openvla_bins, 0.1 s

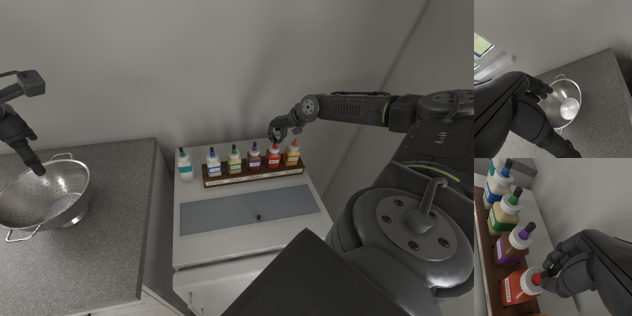R 143 -66 767, 0 68 73, -77 -47 44, 9, tips 12 28 105, 20 50 105, 5 49 106, -9 36 47, -18 35 43. L -329 -10 340, 0 68 73, 67 55 -51, 81, tips 13 10 103, 18 -89 104, 3 -90 105, -11 -90 102, -24 -88 86. Base. Head -42 47. Camera 690, 0 -68 -73

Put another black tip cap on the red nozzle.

129 126 124 128 128 128 68 128 124 128 128 132 128 128 132 128 128 127 130 128 128 129 128 128 128 128 128 128 255 128 128 128 128 128 128 128 128 128 128 128 128 128 128 128 128 128 128 128 128
